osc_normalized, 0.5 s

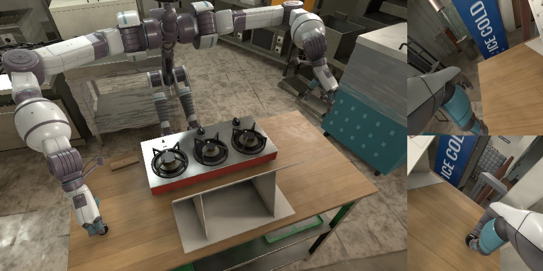R 868 -470 29, 6 1 -100, 99 9 6, 0, tips 21 44 153, 24 73 155, 8 54 84. L 688 525 159, 0 0 -100, -97 -25 0, 68, tips 22 2 153, 21 -118 154, 9 -54 93. Base. Camera 1336 -237 817, -68 22 -70, 33 94 -2

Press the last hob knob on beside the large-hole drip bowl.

[-0.077, 0.048, 0.237, 0.000, 0.000, -0.049, 1.00, 0.000, 0.000, 0.000, 0.000, 0.000, 0.000, 0.000, 0.002, -0.032, 0.000, 0.000, 0.000, 0.000, 0.000, 0.000, -0.14, 0.000, 0.000, 0.000, 0.000, 0.000, 0.000, 0.000, 0.000, 0.000, 0.000, 0.000, 0.000]
